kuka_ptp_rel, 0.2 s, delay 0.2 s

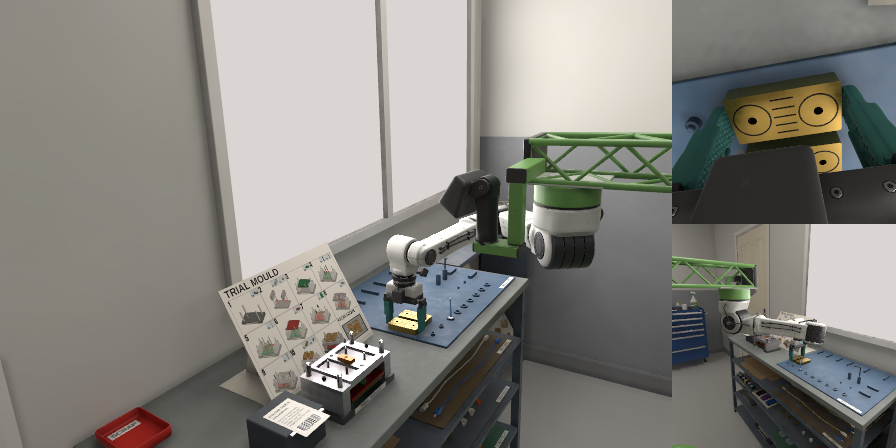R joints 55 86 -100 131 80 -85 -14, 749 14 30, 0 0 -100, 100 1 0, 94. Torso joints 383. Base. Camera 59 1229 717, 58 -77 -26, -81 -59 -6

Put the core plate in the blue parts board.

PTP_REL {A1 0.17, A2 2.53, A3 4.66, A4 0.90, A5 4.91, A6 -1.93, A7 0.12}
GRIP(54.0)
